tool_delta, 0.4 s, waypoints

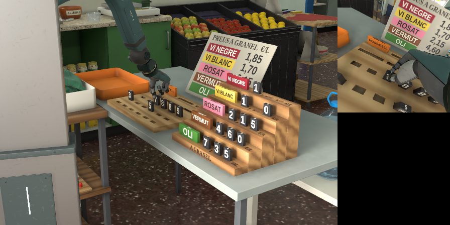R -53 558 1844, -17 95 27, 88 2 47, 1, tips 15 35 125, 16 60 126, 7 43 74. Base. Camera 1398, 0 33 95, 100 1 0

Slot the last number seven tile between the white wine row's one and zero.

R498500498500500500499t501508497i501493497m500500497 B500500500
